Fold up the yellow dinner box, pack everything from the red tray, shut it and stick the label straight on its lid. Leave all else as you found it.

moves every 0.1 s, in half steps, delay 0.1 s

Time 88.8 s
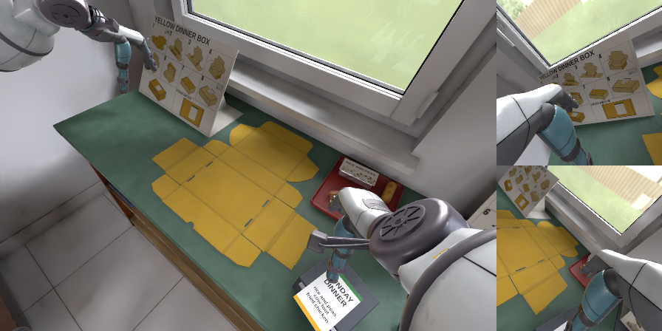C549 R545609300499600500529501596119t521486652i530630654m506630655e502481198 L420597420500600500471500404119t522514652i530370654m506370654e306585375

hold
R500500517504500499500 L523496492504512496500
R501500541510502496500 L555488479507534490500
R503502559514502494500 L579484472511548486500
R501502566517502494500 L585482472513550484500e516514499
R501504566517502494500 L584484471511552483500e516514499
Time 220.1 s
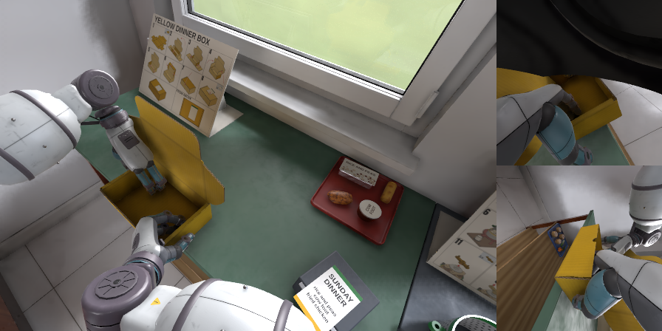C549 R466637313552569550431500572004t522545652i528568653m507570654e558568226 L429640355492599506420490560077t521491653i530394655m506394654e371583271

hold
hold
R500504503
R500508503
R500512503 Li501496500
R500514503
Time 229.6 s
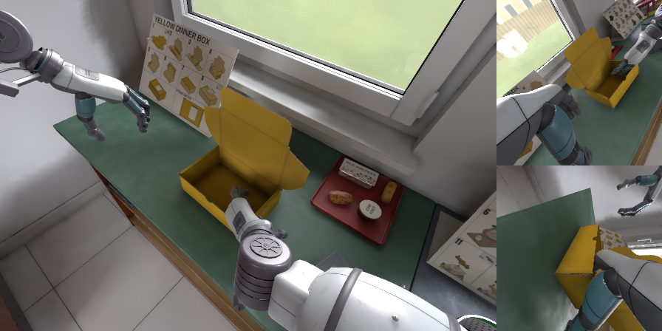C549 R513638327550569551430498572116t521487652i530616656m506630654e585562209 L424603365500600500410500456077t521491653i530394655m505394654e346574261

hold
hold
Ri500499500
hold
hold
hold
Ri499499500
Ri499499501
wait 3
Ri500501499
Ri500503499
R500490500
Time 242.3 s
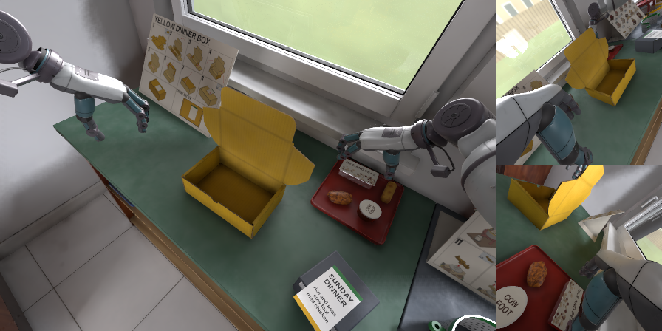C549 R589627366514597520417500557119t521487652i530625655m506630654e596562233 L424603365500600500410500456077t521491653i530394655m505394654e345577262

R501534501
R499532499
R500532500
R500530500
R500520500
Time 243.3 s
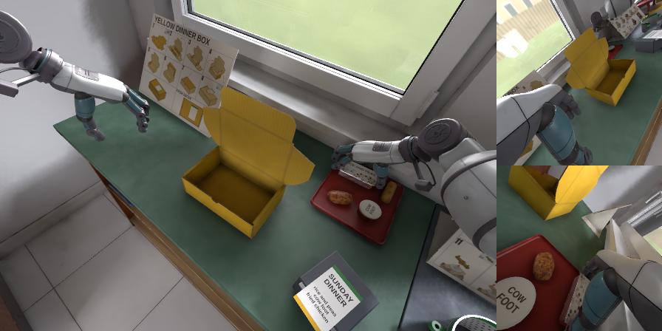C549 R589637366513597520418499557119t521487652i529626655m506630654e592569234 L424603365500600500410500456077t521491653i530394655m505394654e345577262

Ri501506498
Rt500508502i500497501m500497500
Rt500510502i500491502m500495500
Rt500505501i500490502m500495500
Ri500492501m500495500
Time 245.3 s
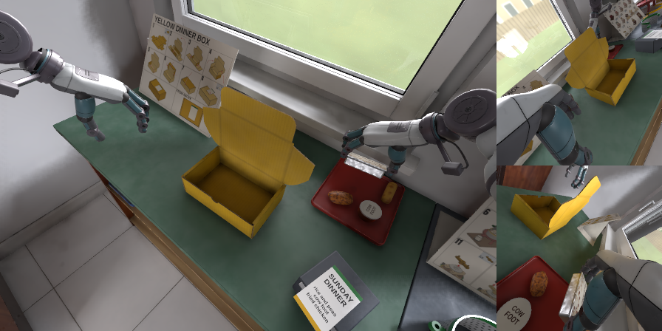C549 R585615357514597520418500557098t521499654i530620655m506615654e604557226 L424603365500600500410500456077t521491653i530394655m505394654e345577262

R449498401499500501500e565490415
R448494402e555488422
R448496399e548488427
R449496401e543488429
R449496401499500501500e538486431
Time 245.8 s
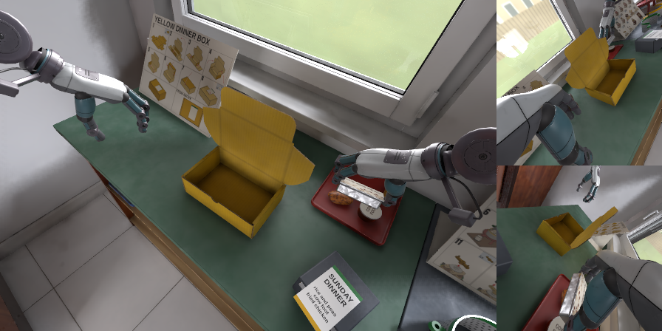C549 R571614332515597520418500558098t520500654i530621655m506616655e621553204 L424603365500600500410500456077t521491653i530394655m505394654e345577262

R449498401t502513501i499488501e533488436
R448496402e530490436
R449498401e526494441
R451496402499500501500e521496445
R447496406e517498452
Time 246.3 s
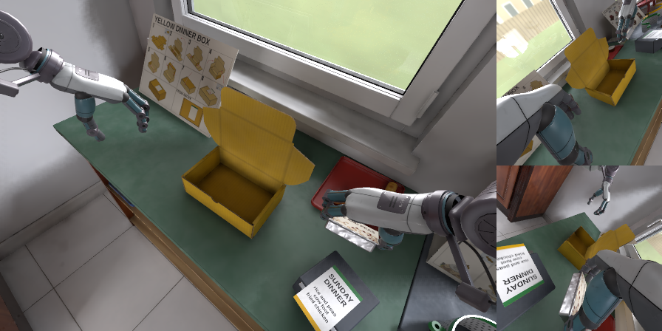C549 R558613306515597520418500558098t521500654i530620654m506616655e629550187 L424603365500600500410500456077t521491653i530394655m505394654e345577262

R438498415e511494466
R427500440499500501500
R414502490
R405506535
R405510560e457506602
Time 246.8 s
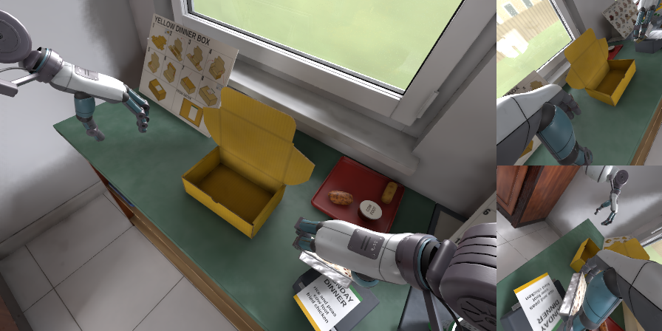C549 R537613294514597520418500558098t521500654i530620654m506616655e629550188 L424603364500600500410500456077t521491653i530394655m505394654e345577262

R408510566e450502603
R411506563500502500500e446502599
R411506563e442508595
R412506568e437510590
R418506573e432510587
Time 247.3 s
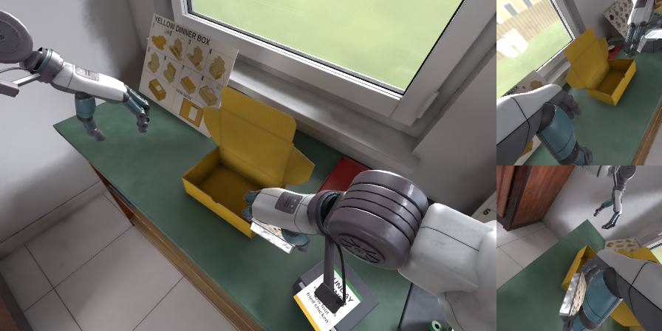C549 R513615311514597519419501559098t521500654i530620654m506616655e614551215 L424603365500600500410500456077t521491653i530394655m505394654e345577262

R435506585e435504579
R454506596e436506569
R477506605e439508561
R493506609e442504555
R501506606e443506551
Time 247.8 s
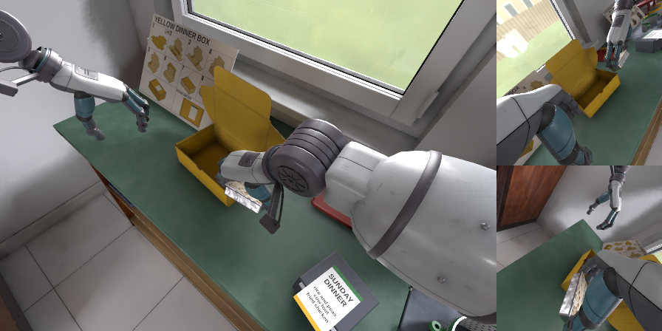C549 R503616333514597519419500558098t522499654i530620654m505616655e600552230 L424603365500600500410500456077t521491653i530394655m505394654e345577262

R501504589
R501504555
R501504524501502499500
R503502506
hold
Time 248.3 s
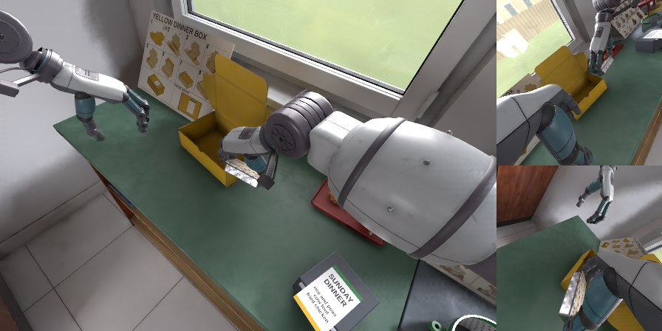C549 R502616348514597519419500559098t522499654i530619654m505616655e590553239 L424603365500600500410500456077t521491653i530394655m505394654e345577262

hold
hold
R504490501 L528512520503492497500t500497500i500503500m500503500
R506478500 L556524540503484494500t500494500i500507500m500506500
R504468499 L573532548504482493500t500491500i500509500m500509500
R504468496 L573528548506482494500t500489500i500510500m500510500
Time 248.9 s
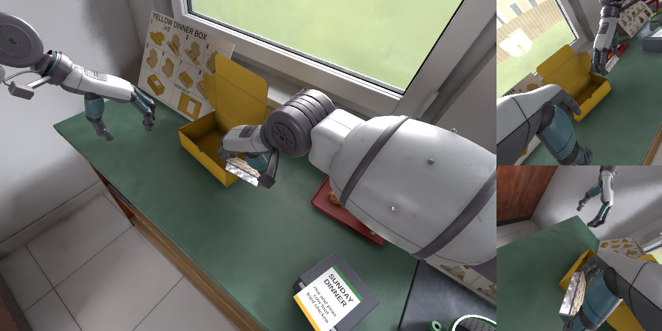C549 R503613348514597519419500559098t522499654i530619654m506616655e590552238 L431606370503600501414503449068t521487653i530398655m505398654e351580266

R506468486 L572526547507480493500t500489500i500511500m500511500
R510470473e523480483 L572524547507480493500t500490500i500511500m500511500e549516521
R516476462e531480475 L572528547507480493500t500491500i500510500m500510500e549514521
R517484455e534486472 L571528546509482494500t500492500i500505500m500505500
R517492452e535494470 L556536537507486496500t500497500i500503500m500503500
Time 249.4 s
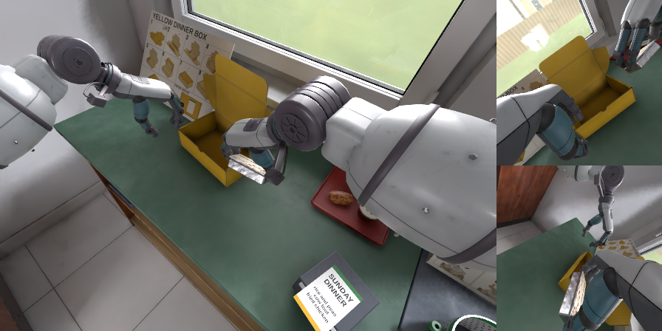C549 R506606342515597520419500559098t522499654i530619654m506616655e597548234 L449614382508600506424510436037t521472653i530415655m505415654e365584272

R517490455e534492469 L539542526504490496500t500497500
R516488453e534492466 L520544514503494497500t500497499i500504499m500502499
R514486455e530492470 L506540506t500499500i500501500m500501500
R510494470e520496480 L501542499t500499500
L501544499
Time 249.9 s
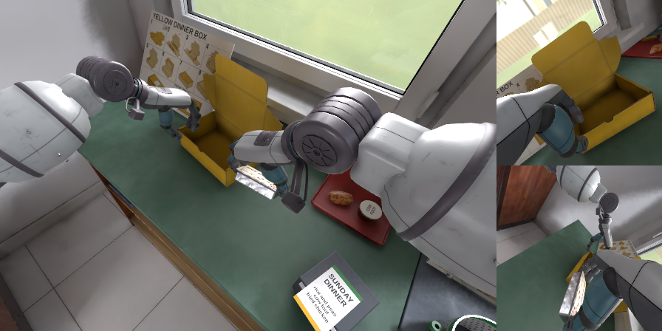C549 R510604330515597520419500559098t522499654i530619654m506616655e604546226 L457624387510599509429513431030t521467653i530418654m505417654e370589273

R500498503 L500538503
L499538501
L500524500
L500510497
hold
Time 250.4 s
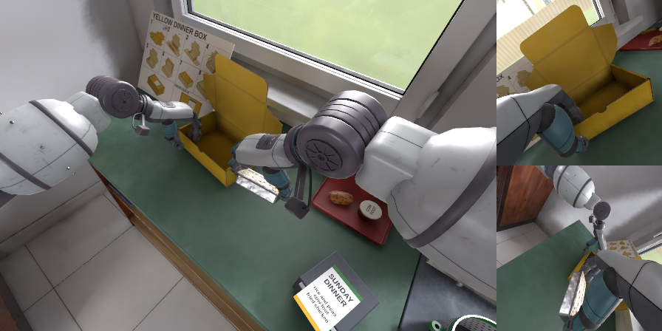C549 R510604330514597519419500559098t522499654i530619654m506616655e604546226 L457632387510599509429513431030t521467653i530417655m505417654e370592272

hold
hold
R499500499507502496500t500513501i499489502 Lt500499500i500502500m500502500
R499500496514502492500 Lt500495500i500505500m500505500
R499500496516502490500 Li500505500
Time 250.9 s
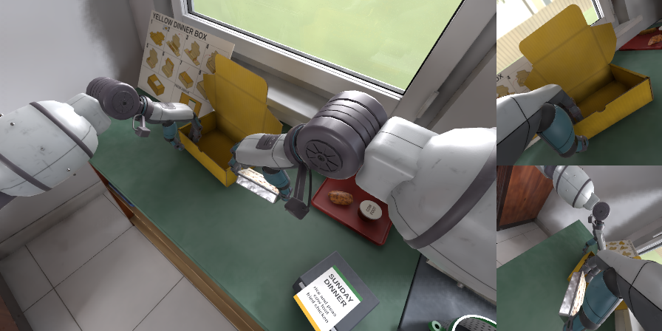C549 R510604330516597521420500559098t521499654i530620654m506616655e604546226 L457633387510599509429513431029t521467653i530417655m505417654e370592271

R497500497516502490500 Lt500496500i500505500m500505500
R497500497517502489500 Lt500496500i500505500m500505500
R497500497517502489500 Lt500496500i500505500m500505500
R497502497516502490500e501496499 Lt500496500i500505500m500505500
R497502497516502490500 L500500500t500496500i500506500m500505500
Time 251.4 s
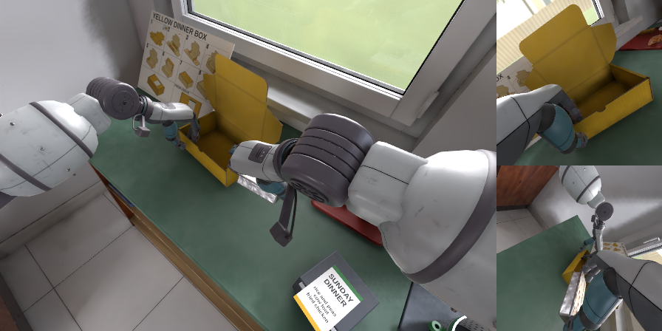C549 R510604330526590535421499561098t521500654i530620655m506616655e606546225 L457633387510599509429513431013t522459653i530426655m505426654e370592271

R497500497517502489500 Lt500496500i500506500m500505500
R497500497516502487500 Lt500496500i500506500m500505500
R500502497514502489500 L503498489t500496500i500501500m500505500
R497502497516502490500 L507498473t500495500m500504500
R497500497517502489500 L511500458500496500500t500498499i500504499m500501499
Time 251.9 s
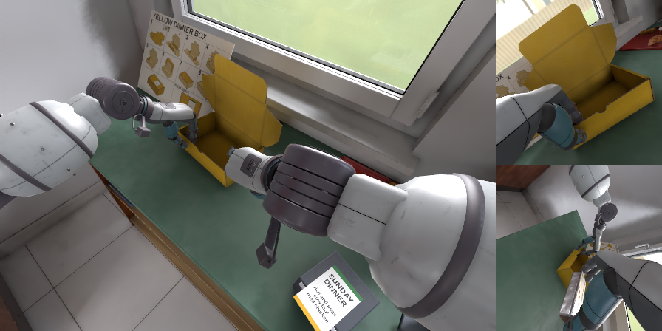C549 R510604330535581546422498562098t521500654i530620655m506616655e605548225 L457632386510599509429513431001t522454653i530432655m505433655e369593270

R496500496517500489500 L517500446500494500500t501492497i500509497m501502498
R499502496517502489500 L517500441500494500500t501487495i500513496m501504497
R500502497516502490500 L519500439500494500500t501484494i499512495m501504498
R499500499 L519500439500494500500
R499500499503500497500 L517500441500494500500e472504480
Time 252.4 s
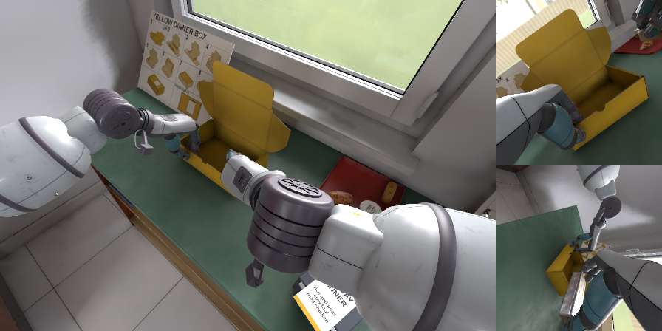C549 R510604329542571556422496563098t521500654i530620655m506616655e605551225 L461632373509599510432514428000t522453653i530435655m506435654e362596266

L517498441499494499500m500504498e473502482
L516500439499494499500t502485495i500511496
R500500500 L517502438499494501500
L519500439499494501500
L520498441500494500500
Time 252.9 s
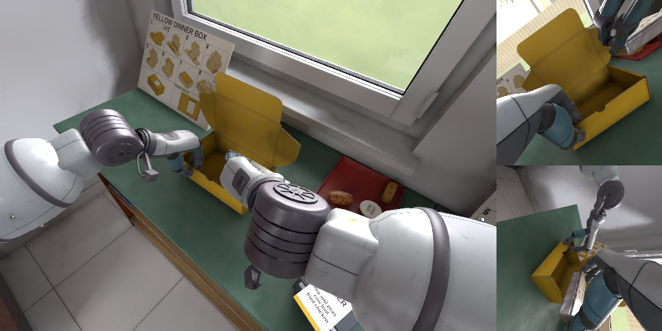C549 R510604329543570557422496563098t521500654i530620655m506616655e605551225 L466632356509599511437514424000t522453653i530434655m506435654e355598260

L517500441500494500500
L516502442500494500500
L516500448499494499500
L511500466
L506498486499500501500
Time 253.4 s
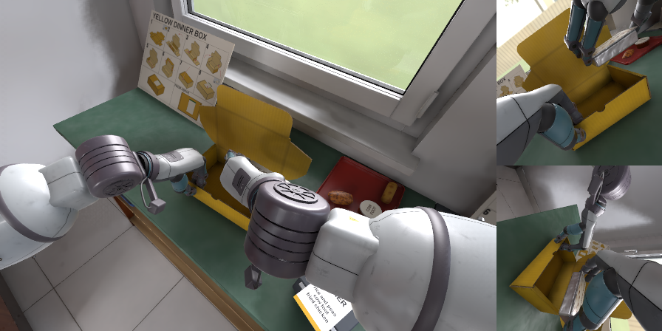C549 R510604329543570557422496563098t521500654i530620655m506616655e605551225 L470632342509599512441514420000t522453653i530434655m506435653e352601256

L501500496
hold
hold
hold
hold
Lt502489497i499508497m500503499
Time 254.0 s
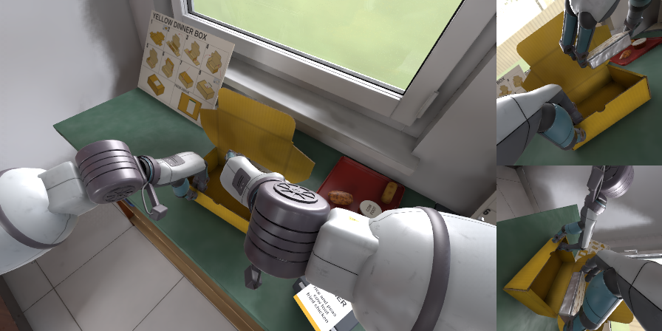C549 R510604329543570557422496563098t521500654i530620655m506616655e605551225 L470632340508599511441514420000t522454653i530434655m506434654e352601256

Lt500496499i500503499m500501500
Lt500501500i500499500m500499500
hold
Li500499500m500499500
Lt500501500i500499500m500499500
Lt500503500i500497500m500497500
Lt500507500i500492500m500492500
Lt500510500i500488500m500489501
Lt500511500i500487500m500487501
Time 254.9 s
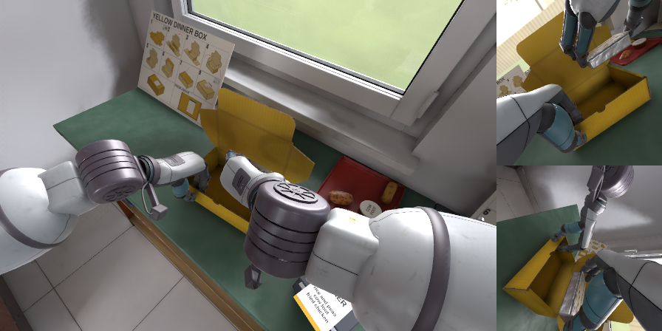C549 R510604329543570557422496563098t521500654i530620655m506616655e605551225 L470632340508599511441514420015t521461653i530425655m506426654e352601256

Lt500507500
Lt500503500i500496500
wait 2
Rt501512501i498487502 Lt500499500
hold
L500496500
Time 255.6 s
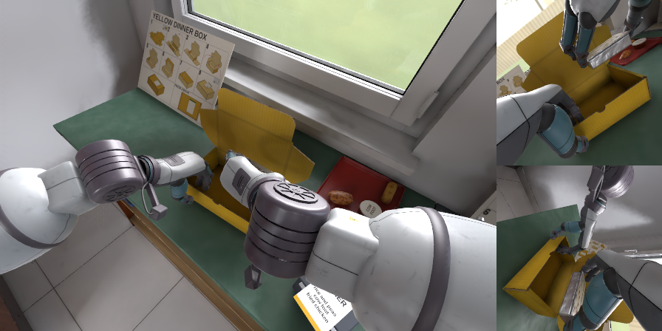C549 R510604329543570557422496563098t521499654i529620655m506616655e605551225 L470632340508599511441514420030t521468653i530417655m506417655e352601256

L500480500
L499460501
L490444504500502500500e493470513
R499500501 L477440511499506501500e484460513
R493508516500498500500e490498510 L449444528496514504500
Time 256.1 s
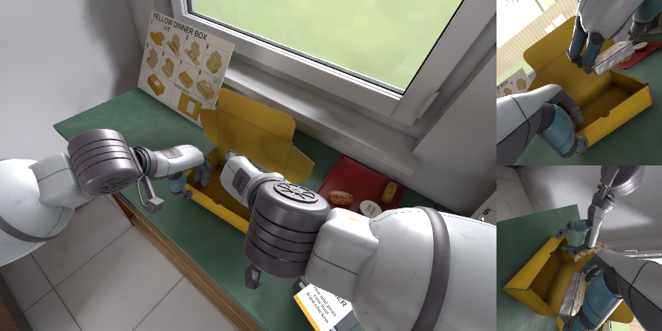C549 R510604329543570557422496563098t521499654i529619655m506616655e605551225 L470625341508599511441514420030t521467653i530417655m506417655e352598258

R484516530e480502520 L425452544494520506500
R481522538500496500500e477504523 L409458553494524506500
R481524538499496499500e477508523 L409464553491526506500
R484520538501496499500 L411460552491524506500
R484520538500496500500 L412458551494524506500
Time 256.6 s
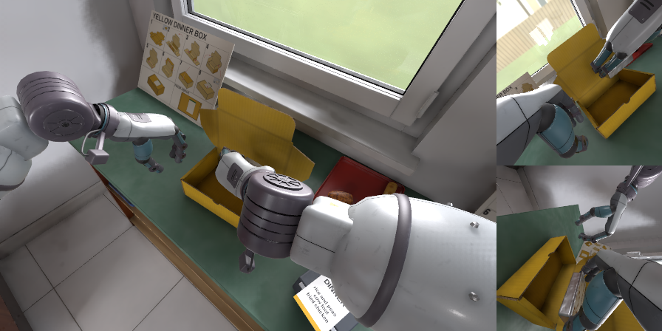C549 R506609338542570558421497561098t522499654i529619655m506616655e599553231 L449612352504600505426506433030t521467653i530417655m506417655e344584259

R483522537500496500500t499513502i500488502m500499500 L414460549494524506500
R484518532500496500500 L421466545494522506500
R489512520 L448478529496514504500
R497504508 L476490513
R499500501 L494496503
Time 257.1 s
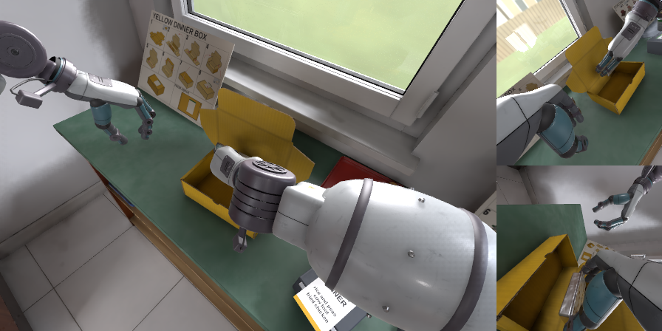C549 R502614346540570558419497559098t520499654i529620655m506615655e594555235 L430604362501600500415501447030t521467653i530417655m506417655e345579262

L500498500500500503500
hold
hold
R501526504
R503550508e492528503
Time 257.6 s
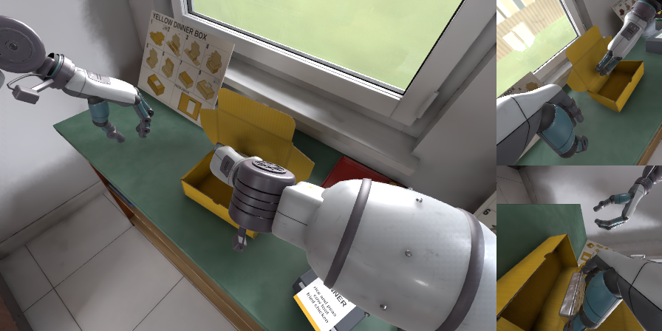C549 R502614346540570559419497559098t520499654i529620655m506615655e594555235 L430604363500600500415500447030t521467653i530417655m506417655e345579262

R504562507e493534501
R501554504e494532500
R501556499e497534497
R499550499
R500542497
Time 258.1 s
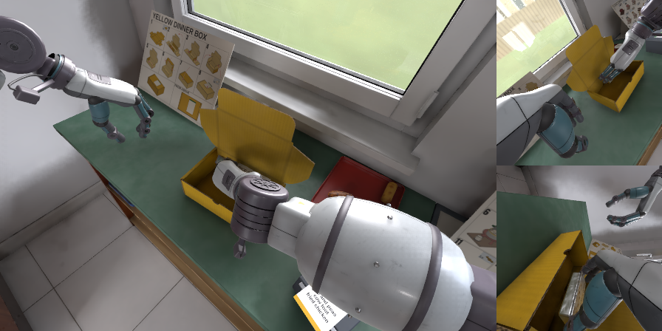C549 R503629347540570559419497559098t520499654i529620655m506615655e592565235 L430604363500600500415500447030t521467653i530417655m506417655e345579262

R500532500t501513501
R501522501
R500518500
R499508499
R499502499
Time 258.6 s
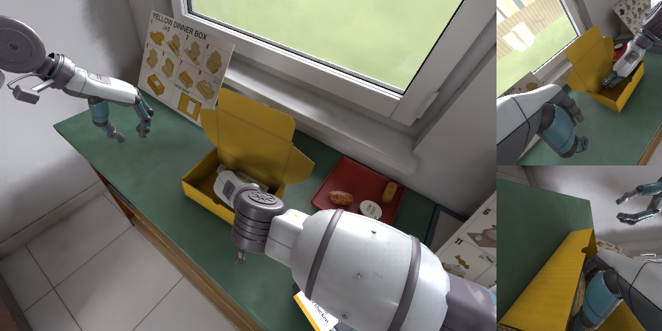C549 R503636347540570559419497559098t520499654i529620655m506615655e592570235 L430604363500600500415500447030t521467653i530417655m506417655e345579262

hold
hold
R500500500
R500504500
R500506500
R500506500
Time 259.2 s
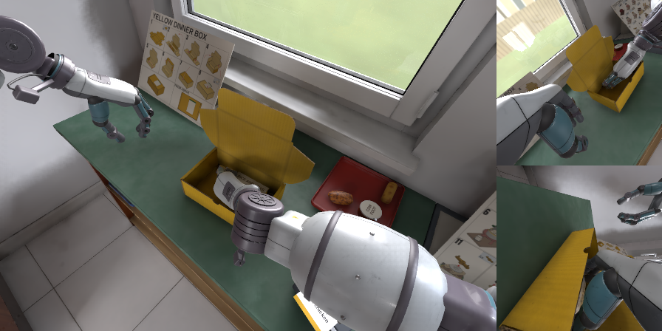C549 R503637347540570559419497559098t520499654i529620655m506615655e591570235 L430604363500600500415500447030t521467653i530417655m506417655e345579262

R500504500
R500506500
R500498500
Rt502512502
hold
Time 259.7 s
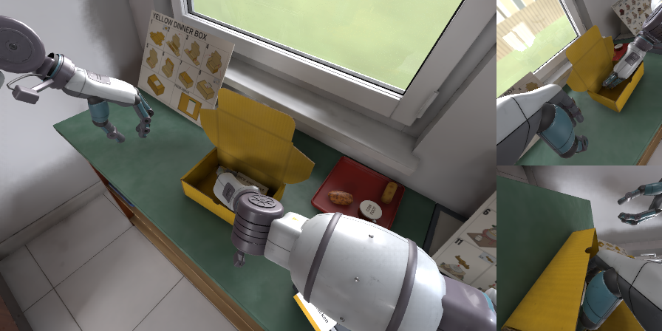C549 R503637347540570559419497559098t520499654i529620655m505615655e591571235 L430604363500600500415500447030t521467653i530417655m506417655e345579262

R500500500
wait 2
Rt500506501i499494501
Rt499500500i500499500
Rt500499500i500501500m500501500
hold
Rt500500501i500500501m500502500
Rt500500501i500500501m500502500
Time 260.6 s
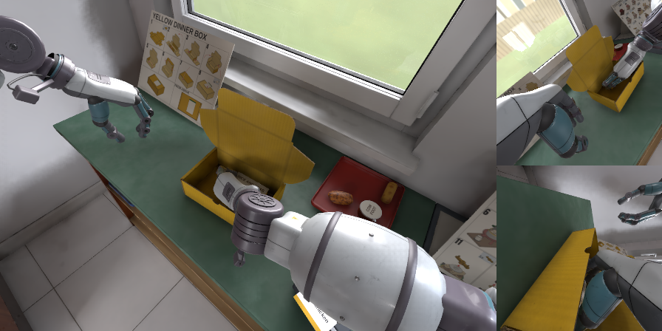C549 R503637347540570559419497559103t522495654i529622655m505615655e591571235 L430604363500600500415500447030t521467653i530417655m506417655e345579262

Rt500497500i500500501m500506500
Rt500495499i500504499m500509500
Rt500494499i500504499m500509500
Rt500494498i500504498
Rt500497499m500502499
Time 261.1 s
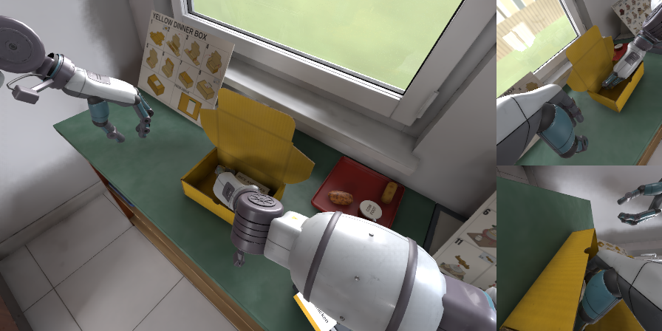C549 R503637347540570559419497559117t521489653i529627655m505625655e591570235 L430604363500600500415500447030t521467653i530417655m506417655e345579262

Rt500501500i501503499
R500498500
R500492500t500502501i501505499
R500478500i500502499
R500462500i500499500
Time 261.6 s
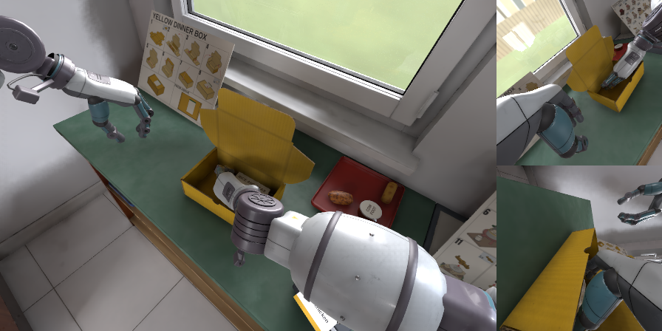C549 R503637347540570559419497559119t521489652i530629654m505626654e592570235 L430604363500600500415500447030t521467653i530417655m506417655e345579262

R500444500i500497501
R500428500e508452503
R500436500e508452503
R500462500
R500488500
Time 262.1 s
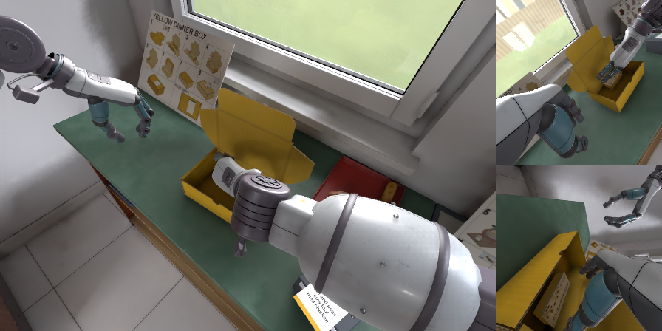C549 R503622347540570559419497559117t521489653i530627654m505626654e593561235 L430604363500600500415500447030t521467653i530417655m506417655e345579262

hold
hold
hold
hold
R519500456496508507500t500505500i500496500m500496500
R539498411493518513500t500508500i500492500m500493500
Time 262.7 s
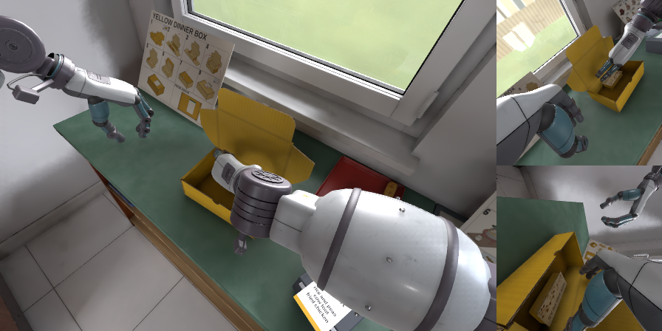C549 R503621346540571558419497559116t521490653i530626654m505626654e595560234 L430604363500600500415500447030t521467653i530417655m506417655e345579262

R557494393490524518500t500510500i500490500m500490500e568514432
R567486400490528521500t500510500i500490500m500489500e570502428
R582484415489530523500t500510500i500490500m500489500e571494421
R592482428489532523500i500490500m500489500e570492417
R601478437486532523500t500506500i500495500m500495500e565488413
